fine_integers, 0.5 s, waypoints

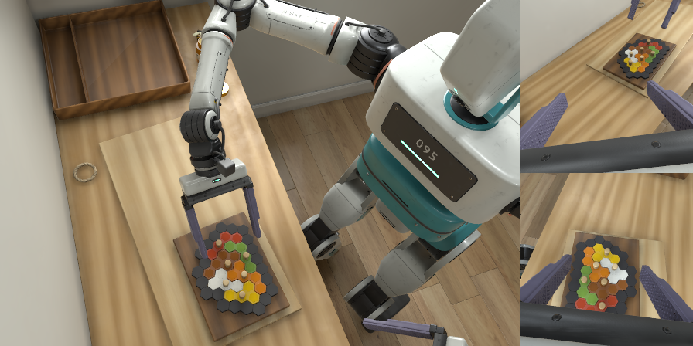R 489 -132 165, 15 63 -76, 97 -23 0, 110. L 449 208 239, 45 -66 -60, -84 -54 -4, 128. Base. Camera 714 142 1083, -36 -35 -87, -79 60 8
48898,-13220,16471,-20363,-16203,-7573,11030,44921,20752,23920,21785,-12238,11244,12800,0,0,0

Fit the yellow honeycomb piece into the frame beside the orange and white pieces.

done
